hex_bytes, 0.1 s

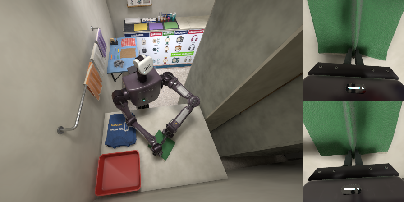R 26 1193 130, -2 100 -5, 81 -1 -59, 9. L 137 1192 283, -3 100 -4, -81 0 59, 10. Base. Camera 1212, -1 85 52, 100 2 0

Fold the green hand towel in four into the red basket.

7F87FE7D3800800800F248037FE7CE800800800F41800800800
